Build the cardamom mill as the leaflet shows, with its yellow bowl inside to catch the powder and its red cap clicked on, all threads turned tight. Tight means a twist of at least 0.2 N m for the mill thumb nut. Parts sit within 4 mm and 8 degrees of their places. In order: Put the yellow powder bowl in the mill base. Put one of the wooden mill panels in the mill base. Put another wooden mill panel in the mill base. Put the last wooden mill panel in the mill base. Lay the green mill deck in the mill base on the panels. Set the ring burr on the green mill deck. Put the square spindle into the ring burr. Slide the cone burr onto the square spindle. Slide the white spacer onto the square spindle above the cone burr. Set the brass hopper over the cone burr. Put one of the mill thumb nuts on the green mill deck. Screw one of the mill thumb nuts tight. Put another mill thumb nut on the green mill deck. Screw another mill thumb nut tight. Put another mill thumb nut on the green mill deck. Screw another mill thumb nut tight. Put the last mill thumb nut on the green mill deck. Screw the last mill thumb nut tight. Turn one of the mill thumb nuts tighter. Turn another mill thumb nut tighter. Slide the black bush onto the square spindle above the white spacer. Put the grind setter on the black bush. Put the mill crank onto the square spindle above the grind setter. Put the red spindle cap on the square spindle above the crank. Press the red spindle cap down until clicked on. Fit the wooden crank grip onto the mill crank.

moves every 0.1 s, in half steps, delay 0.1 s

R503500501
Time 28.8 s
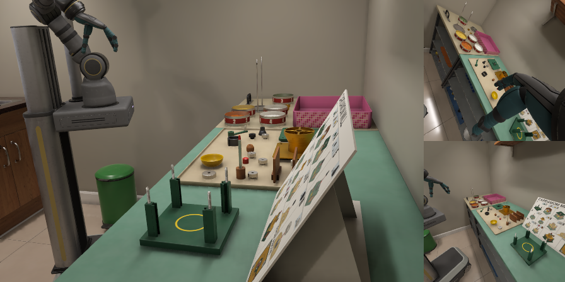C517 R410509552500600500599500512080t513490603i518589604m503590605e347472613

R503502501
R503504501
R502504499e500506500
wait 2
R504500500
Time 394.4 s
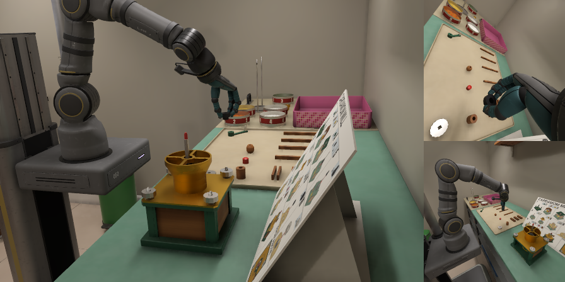C517 R506553494500600501584500555019t513523604i520556605m506555605e418478503

R465466377
R463466377498502501500
R462468376498502501500
R462468376e532512479
R464468375500504500500
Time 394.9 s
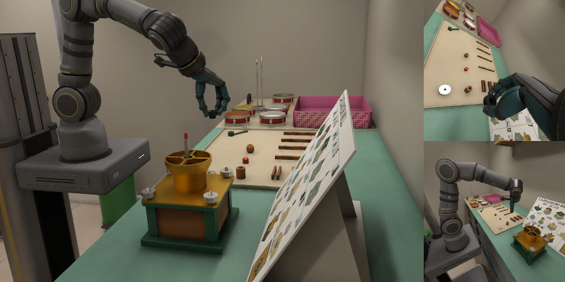C517 R498546469500600500585500553019t513523604i520556605m506555605e419478499

R465470377
R464474375500504500500
R463478377
R468484391
R474488408500502500500t502511498
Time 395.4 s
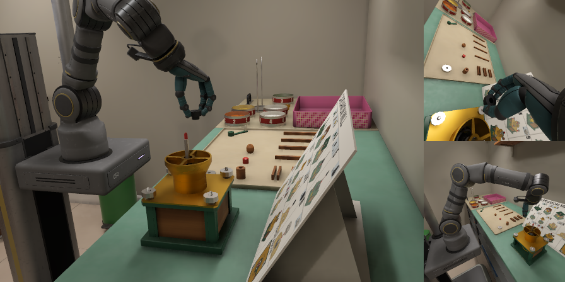C517 R489539437500600500586500551019t513523604i520555605m506555605e429483490

R480494429
R486496449
R493500472
R496500488
hold
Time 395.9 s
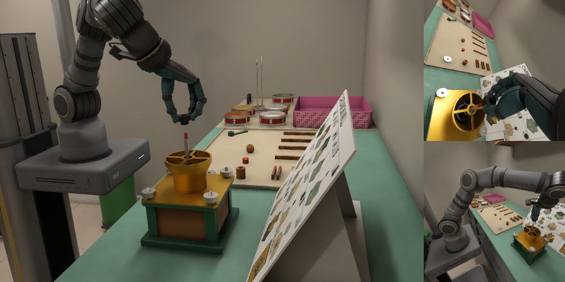C517 R485537424500600500586500551019t513523605i520556605m506555605e433489480

hold
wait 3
R501500502
R502500504
hold
hold
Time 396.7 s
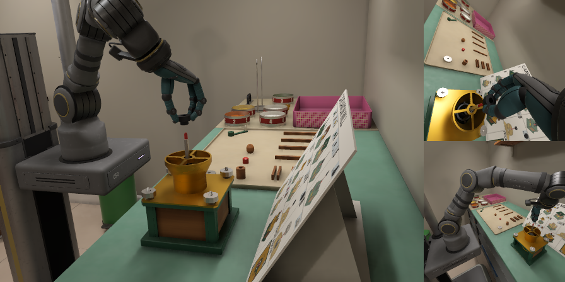C517 R485538424500600500586500550019t513523605i520556605m506555605e433489480

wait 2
R502504499501500502500
R501508497
R501512497500500504500
R501512497
R502514499502500504500
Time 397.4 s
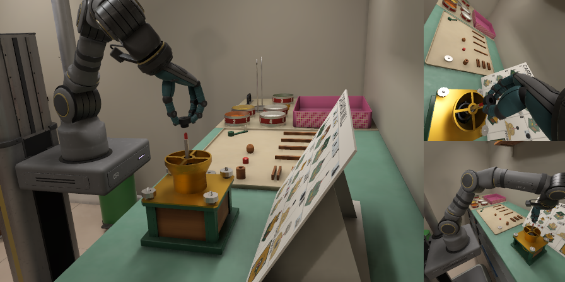C517 R485539424498600500586501550019t513523605i520556605m506555605e434490479

R500512500
R500512500t500511497m500497499
R500512500
R502512499
R502512499
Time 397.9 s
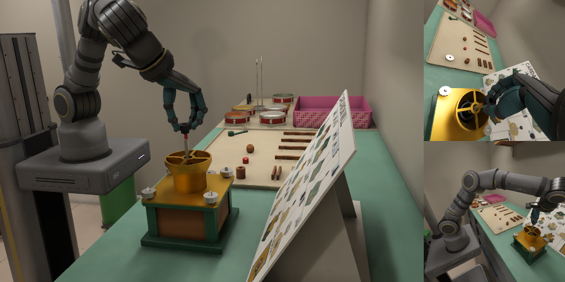C517 R485542424497600501586502550019t513523605i520556605m506555605e434490479

R502512499
R500512500
R500512500
R500512500
R500512500
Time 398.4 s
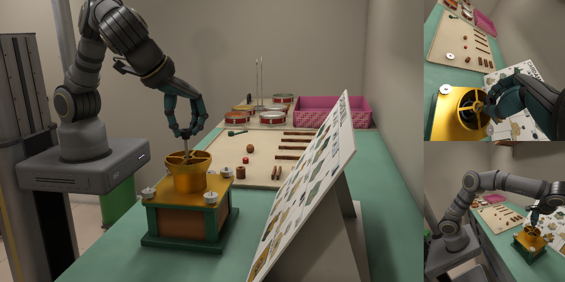C517 R485545424497600501586502550019t513524605i520556605m506556605e435491479

R500512500
R502512499
R502512499
R501512497
R499512498
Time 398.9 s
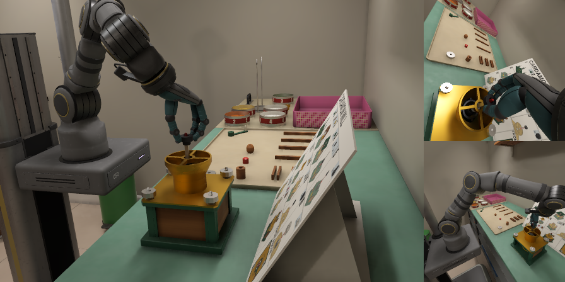C517 R485548424497600501586502550019t513524605i520556605m506556605e435491479

R500512500e510506502
R500512500501500502500e510506502
R502512499
R502512499
R502512499
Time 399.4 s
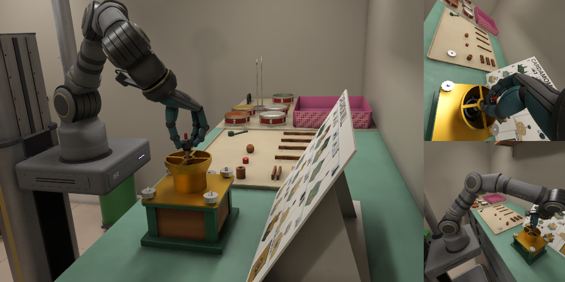C517 R485551424497600502586502551019t513524605i520556605m506556605e437492478

R500512500
R499512498
R499514498
R502514499
R502512499
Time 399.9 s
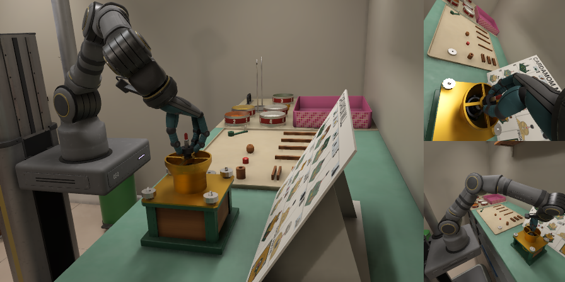C517 R485554424497600502586502551019t513524605i520556605m506556605e437493478

R500512500
R500512500
hold
hold
R500500500
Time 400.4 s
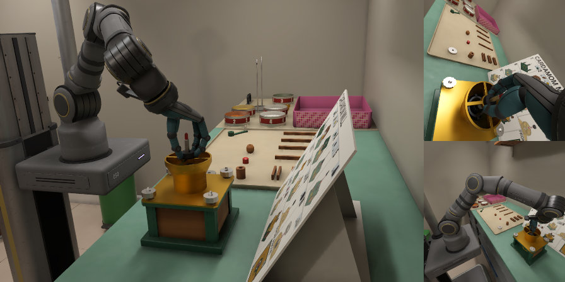C517 R485556424497600502586502551019t513524604i520556605m506555604e438493478

hold
hold
hold
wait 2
Rt501506498i499496499m500498499
Rt500501500i500499500m500499500
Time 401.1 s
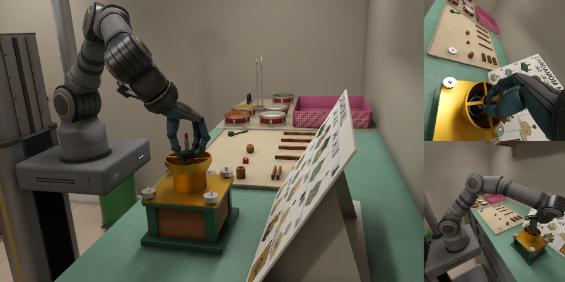C517 R485556424497600502586502550019t513524604i520556605m506556605e437493478

Rt500499500i500501500m500501500
Rt500499500i500502500m500502500
Rt500499500i500503500m500503500
R501500497t500498500i500503500m500503500
Rt500494500i500504500m500507501
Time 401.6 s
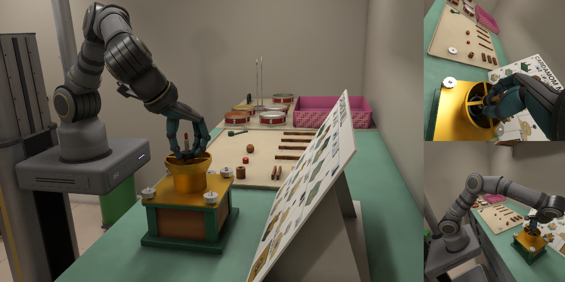C517 R485556424497600502586502550024t513521605i520558605m506557604e437493478

Rt500495500m500508501
R500500500
Ri500501500m500501500
Rm500498500
hold
hold
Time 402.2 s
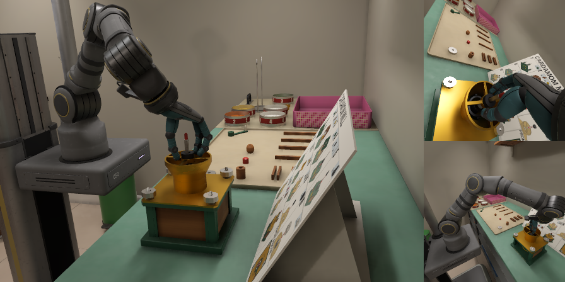C517 R485556423497600502586502551034t512516605i520562605m506563605e438493478

R500488500
R500474500
R500454500
R500440500t500497500i500503500m500502500
R501426502t500492500i500509500m500508500
R501418506
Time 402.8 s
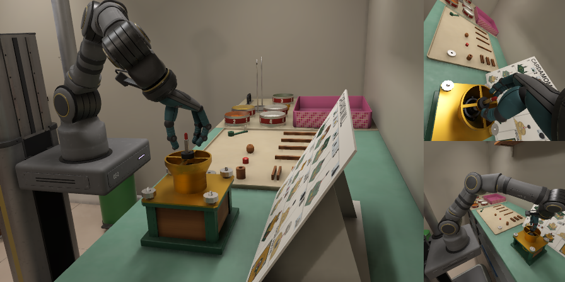C517 R485549423497600501586502551034t512516605i520563605m506563605e436492478

R503426519500496500500
R504444534500492500500
R508474552500488500500
R509500567500484500500
R511530584502480499500
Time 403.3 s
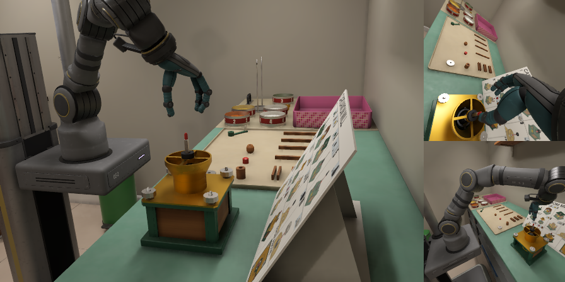C517 R486535429497600501584502554049t512508605i520571605m506570605e433488482

R511550593502478499500
R511566597499476498500
R512570599499476498500
R511572597499474498500
R511572597502476499500
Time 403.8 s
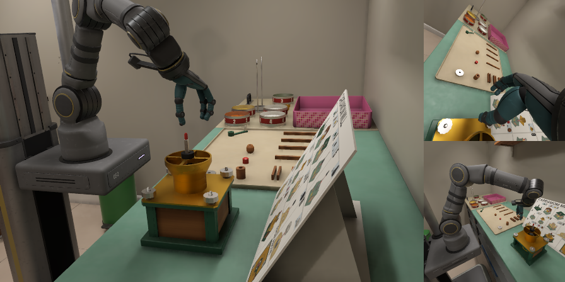C517 R488544448498600500575502566049t512508605i520571605m506570605e428482492

R512574595500476500500
R511576593500476500500
R511578593499474498500e514502520
R510578591501476497500e522506518
R509582589502476499500
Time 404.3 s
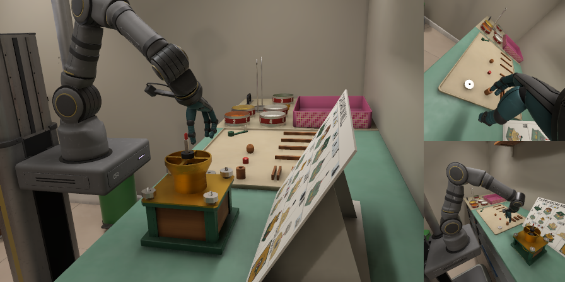C517 R491563472499600500559501581049t512508605i520571605m506570605e427481496

R509582585502476499500
R509576572500478500500
R507564559499482498500
R505550545499486498500
R503536532502490499500
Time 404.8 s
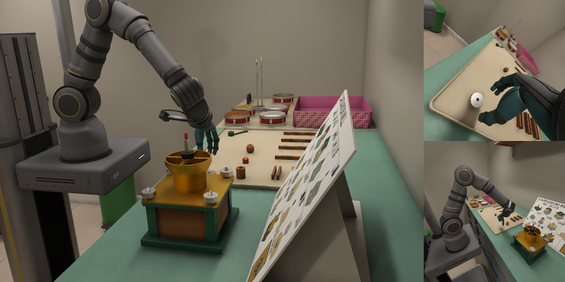C517 R493581490499600500543501590050t512508605i520571605m506570605e435484499

R502520517
hold
hold
R501500497
hold
hold
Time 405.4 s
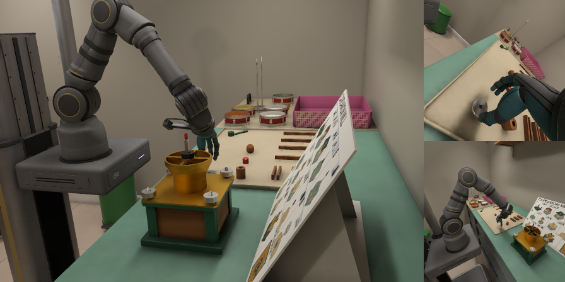C517 R493586495500600500539500592050t512508605i520571605m506570605e438486499

R498508496499494498500
R498518496499490498500
R497530495499486498500
R499538494500484500500
R498536496
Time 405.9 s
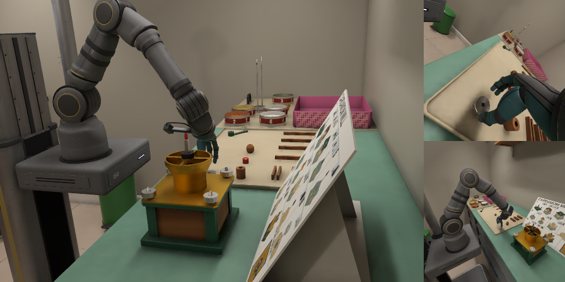C517 R493589494500600500535500594050t512508605i520571605m506570605e440488499

R499528498
R499516498
hold
hold
Rt500504500i500497500m500497500
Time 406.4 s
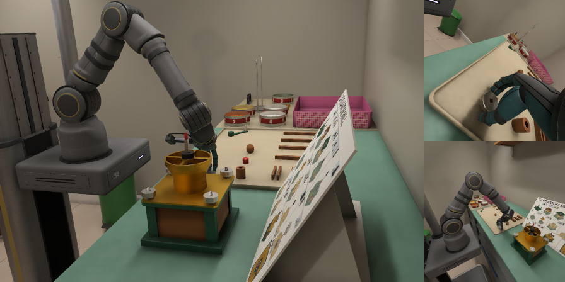C517 R493595494500600500530500595050t512508605i520571605m506570605e444491497

Rt500506500i500495500m500495500
Ri500495500
Rt500505500i500495500m500495500
Rt500504500i500495500m500495500
Rt500504500i500495500m500495500
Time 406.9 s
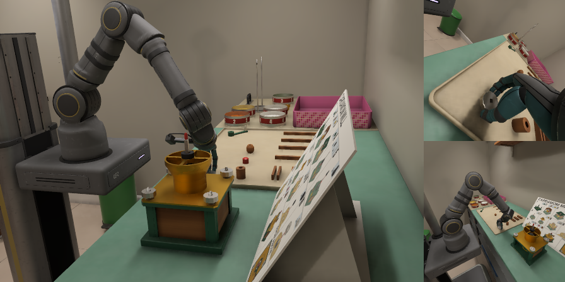C517 R493595494500600500530500595038t512515605i520565605m506565605e444491497

Rt500499500i500495500m500501500
Rt500502500i499499500m500499500
Rt501507499i499498500m500497499
Rt501512498i499497499m500495499
Rt501507498i500498499m500497499
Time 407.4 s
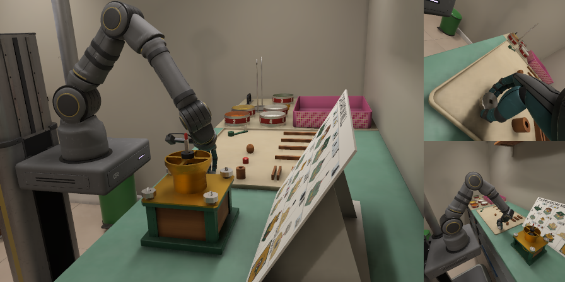C517 R493595494500600500530500595036t512515605i520562606m506563605e444491497

Rt500507499
Ri500497500m500496499
Rt500507499
Rt500508499i499495500
Rt501509499m500495499
R500498500
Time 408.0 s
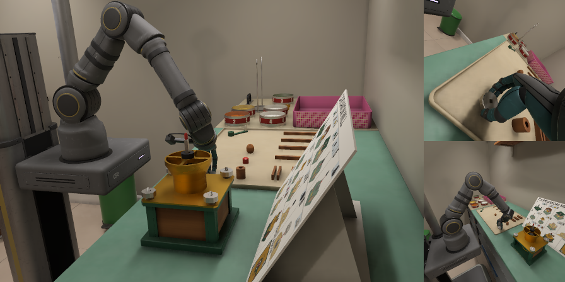C517 R493595494500600500530500595034t513516604i520563605m506563605e444491497

R501486497
R499472494t501510498
R498454483500504500500
R496440469500506500500
R495424451500510500500t500511498i500494499m499494499
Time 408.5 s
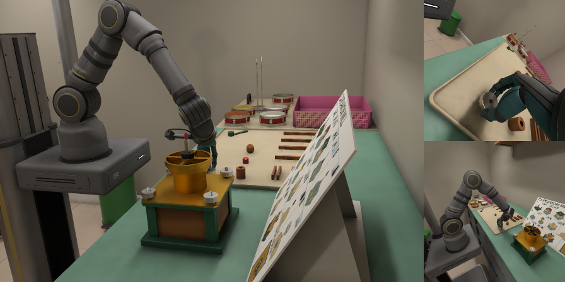C517 R493591493500600500530500595034t513516604i520562606m506563605e442489497

R493412437500512500500
R492408421500516500500
R490412409500518500500
R491416402500518500500
R491418397500518500500e495500485
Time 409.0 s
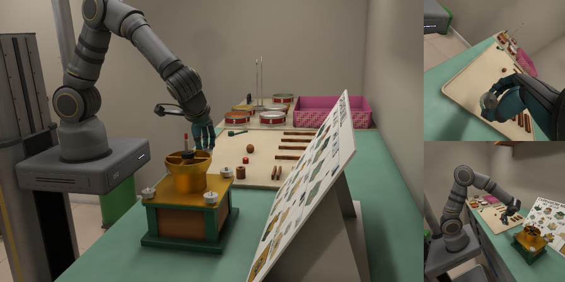C517 R491572478501600500540500591034t512516604i521562606m505563606e433484496

R490420395501520502500
R488422396501520502500
R489424394500518500500
R488426392500518500500
R488432392500518500500
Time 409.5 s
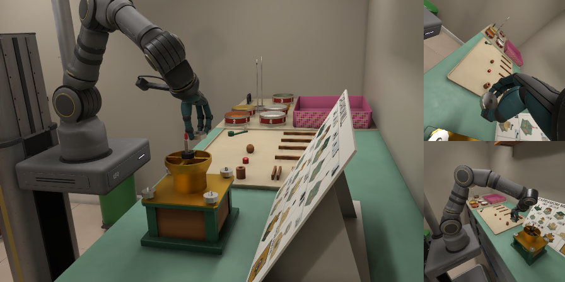C517 R488553454500600500554500584033t512516604i521562606m505563606e433485490

R488438392500518500500
R489448403500516500500
R492458417500514500500
R493472437499512498500
R496482453497508499500
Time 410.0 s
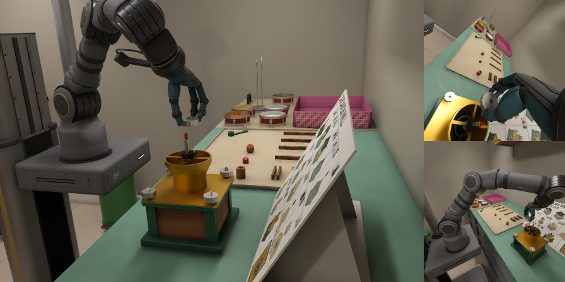C517 R486540432500600500564500577033t512516604i521562606m505563606e436492478

R498490474
R499496489500502500500
R500498500
hold
hold
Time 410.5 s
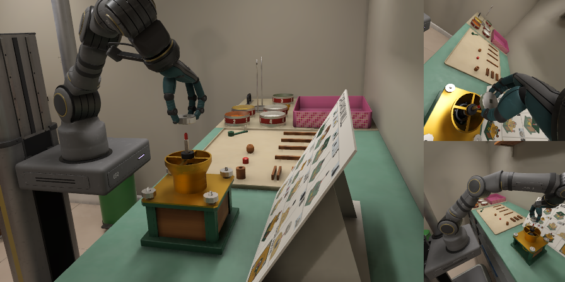C517 R485537424500600500568500574033t512516604i521562606m505563606e436495473

hold
R499504498
R499508498501500497500
R499512498
R499512498501500497500
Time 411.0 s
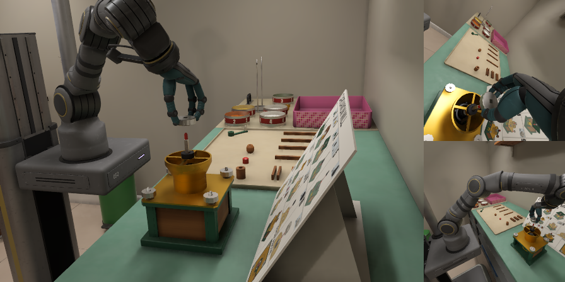C517 R485538424501600500568499574033t512516604i521562606m505563606e436495473

R499510498501500497500
R499512498501500497500
R497512499501500497500
R497512499
R500510500
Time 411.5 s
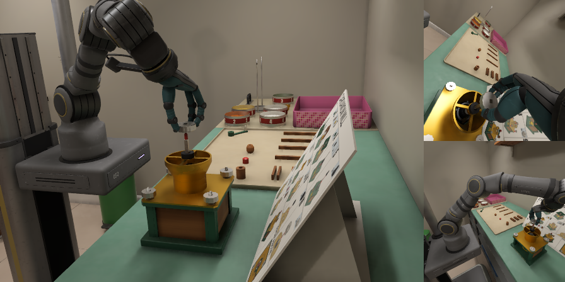C517 R485541424503600501568497574033t512516604i521562606m505563606e436495473

R500512500
R500512500
R500512500
R500512500
R500512500t501511498i498494498m501494498
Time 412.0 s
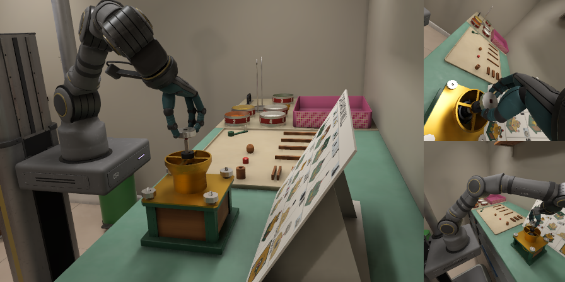C517 R485544424503600501568497574033t512516604i521562606m505563606e436495473

R500512500
R502512499
R503512501500502500500
R501512502500504500500
R501510502500504500500e506500508
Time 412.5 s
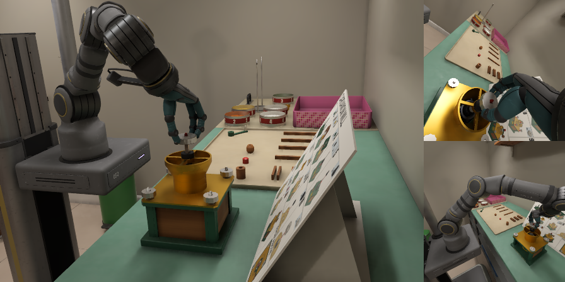C517 R485548424503600501568497573034t512516604i520562605m506563605e437495473

R500510500500506500500
R502512499498506501500
R502512499498506501500
R502512499498506501500
R502512499501506502500
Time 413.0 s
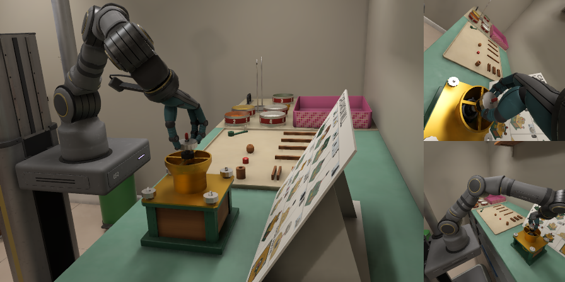C517 R485550424503600500571498570034t512516604i520562605m506563605e438495475

R500512500
R500510500500502500500
R500506500
hold
hold
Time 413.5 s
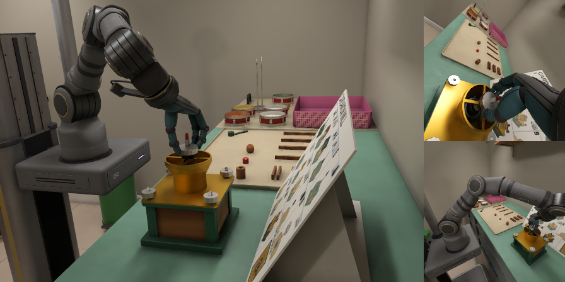C517 R485553424503600500573498568034t512516604i520562605m506563605e438495475

Rt501508499i500496500m500496499
Rt500503500i500499500m500499500
Rt500499500i500501500m500501500
R500500500t500499500m500501500
Rt500498500i500502500m500502500
Rt500498500i500502500m500502500
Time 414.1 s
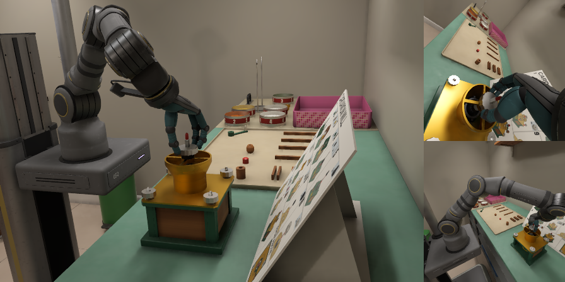C517 R485553424503600500573498568037t512514605i520563605m506564605e438495475

Rt500495500i500506500m500505500
Ri500505500
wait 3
Rt501500500
hold
hold
R500486500
R500472500
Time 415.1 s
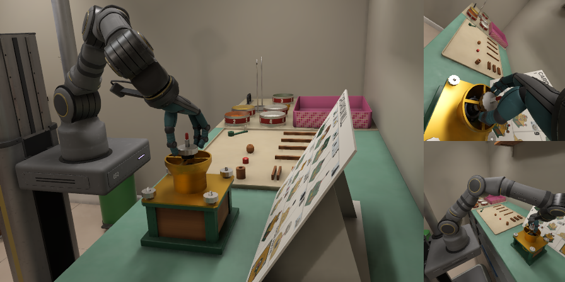C517 R485553424503600500573498568047t513509605i520569605m506569605e438495475

R500452500
R502438504t500503500i500497500m500497500
R504430516500498500500t500505500i500495500m500495500
R507434532500494500500t500505500i500495500m500495500
R510448555500490500500t500501500i500500501m500499500
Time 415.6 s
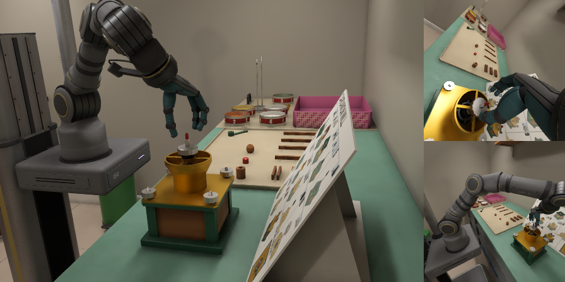C517 R485542425503600500573498569043t513511605i520567605m506567605e436493476

R513466576501486502500t500505499i500498500m500498499
R516488599501482502500t500501500m500499500
R520506615501480502500t500502500m500498500
R521520626500478500500t500506499i500496499m500496499
R522526628500478500500t500501500i500499500m500499500
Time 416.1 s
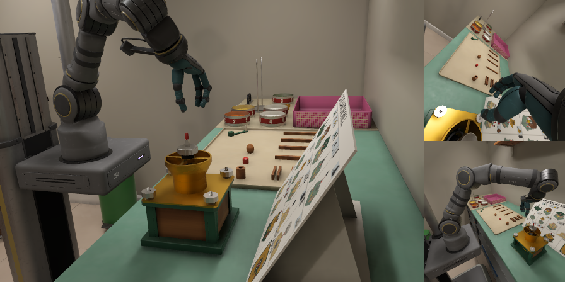C517 R488535440502600500566499575036t513515604i520564605m506564605e431485487

R521528626500476500500t500499500
R521530626501478502500i500502501m500502501
R521530626501478502500
R521530626501478502500
R522530623500476500500
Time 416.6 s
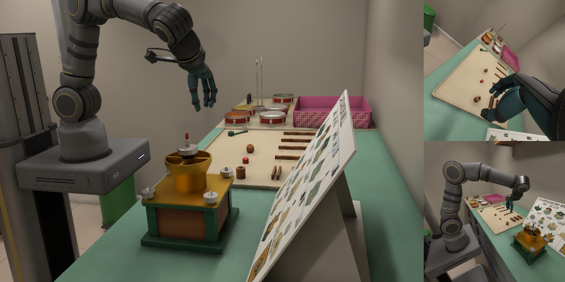C517 R493542470502600500551499586034t513516604i520563605m506563605e424480497

R522532623502478499500
R520534624502478499500
R520534624501478502500
R520534624501478502500
R522534623500478500500e525508528
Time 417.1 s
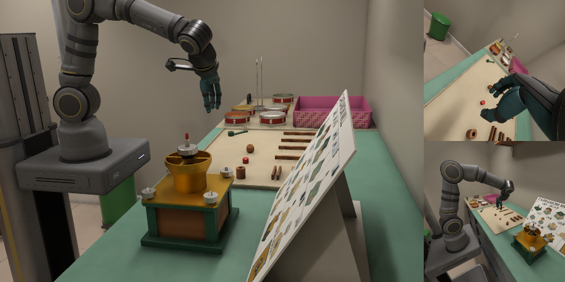C517 R498550502501600500533499594035t513515604i520563606m506563606e422479502

R522534623502478499500
R522534623500478500500
R521534622500478500500
R519536623500478500500
R519538623502478499500
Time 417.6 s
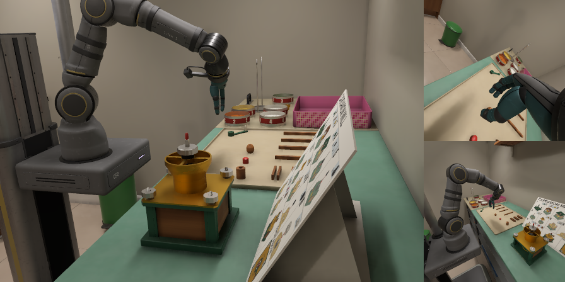C517 R502557528500600500518500598035t513515604i520563606m506563606e430482509

R520538624502478499500
R521538622502478499500
R521538622500478500500
R521538622500478500500
R521540622500478500500e551560557
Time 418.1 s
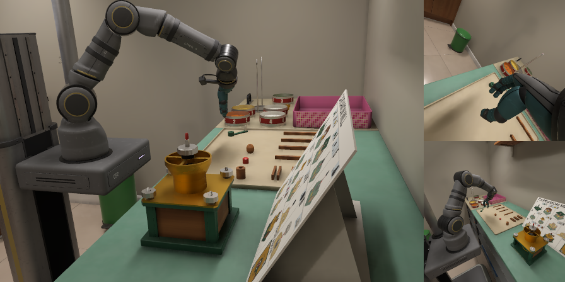C517 R507567560500600500498500600035t513515604i520563606m506563606e441489517

R520544620502478499500e548570561
R517546614502478499500
R517544601502480499500
R513538585502484499500
R512530563501488497500
